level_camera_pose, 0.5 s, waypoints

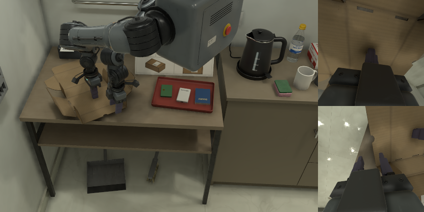R -181 1138 1211, -12 99 8, -51 -13 85, 47. L -299 1187 1340, 4 100 -8, 51 -9 -86, 0. Base. Camera 1202, 1 68 73, 100 -2 0
R455785553488599508449487585047 L425797585504600492551491414000 B500500500

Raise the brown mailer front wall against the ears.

R437795551459591502450476583047 L426799585504600492551491414001
